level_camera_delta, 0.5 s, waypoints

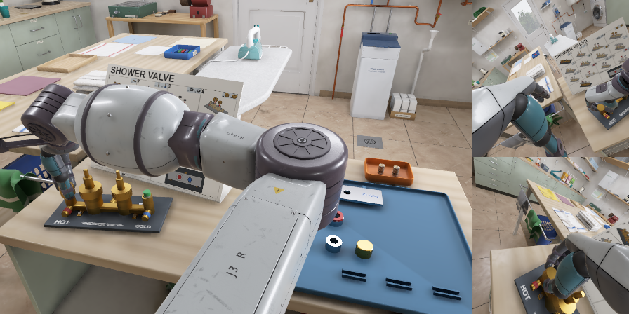R -397 473 663, 0 100 0, -49 0 87, 22, tips 20 36 153, 34 79 154, 9 79 154. L -562 233 646, 0 100 0, -22 0 -98, 119, tips 21 14 152, 30 -130 154, 6 -130 154. Camera 547, 0 51 86, 100 1 0

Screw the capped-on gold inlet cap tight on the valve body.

R498499499500611499484t504528490i498486495m499486494 L500500500
